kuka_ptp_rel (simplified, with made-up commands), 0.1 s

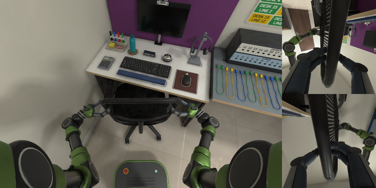R joints 34 -2 78 100 -76 158, 474 -207 864, 17 98 2, -97 17 -14, 14, tips 0 -21 144, 12 11 146, -12 10 145. L joints 35 -2 77 100 -77 158, 470 207 865, 17 -98 2, 97 17 14, 14, tips 0 21 144, 12 -11 146, -12 -10 146. Torso joints 607. Base. Head 0 57. Camera 98 -5 1599, 54 0 -84, 0 -100 0

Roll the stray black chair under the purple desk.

R: PTP_REL {A1 0.12, A2 0.01, A3 -0.05, A4 0.03, A5 -0.14, A6 -0.01}
R: GRIP(0.4)
L: PTP_REL {A1 -0.05, A2 -0.14, A3 0.24, A4 -0.02, A5 0.06, A6 0.04}
L: GRIP(0.1)
SET_base({forward 7.8, left 24.4, turn_left -2.10})
